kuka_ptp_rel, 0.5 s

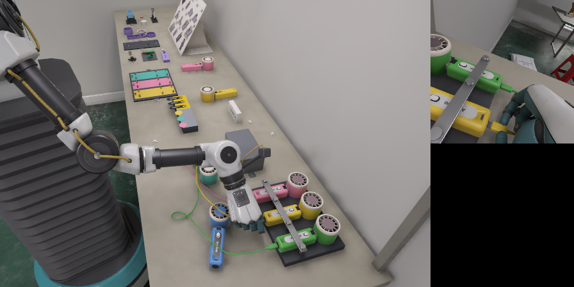R joints 18 31 60 -11 -71 110, 436 -618 27, 29 -11 -95, -33 -95 1, 2, tips 17 34 106, 19 57 108, 6 45 63, -10 43 56, -22 42 51. Torso joints 410. Base. Camera 86 -948 729, 40 64 -66, 85 -52 1

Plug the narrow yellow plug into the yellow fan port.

PTP_REL {A1 0.02, A2 0.02, A3 -0.06, A4 0.03, A5 0.05, A6 -0.01}
GRIP(0.0)
SET_thumb({thumb_x 1.6, thumb_y 6.2, thumb_z -5.0})
SET_index({index_x 1.8, index_y -5.0, index_z -4.7})
